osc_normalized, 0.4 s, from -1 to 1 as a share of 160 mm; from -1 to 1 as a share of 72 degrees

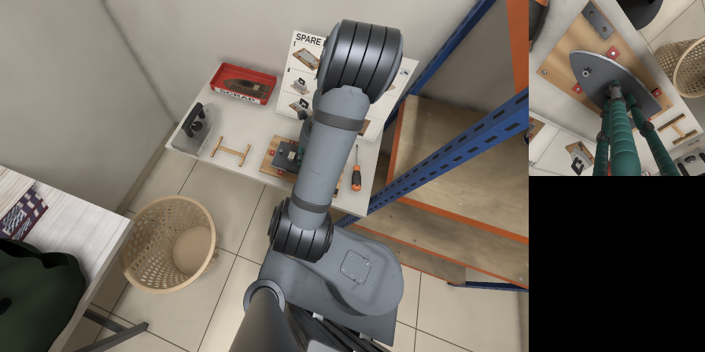R 394 179 52, 0 0 -100, -100 0 0, 38. Base. Camera -5 190 759, 37 14 -92, 36 -93 0

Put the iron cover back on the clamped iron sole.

[0.004, 0.111, 0.379, 0.009, -0.002, 0.157, -0.10, 0.000, 0.000, 0.000]
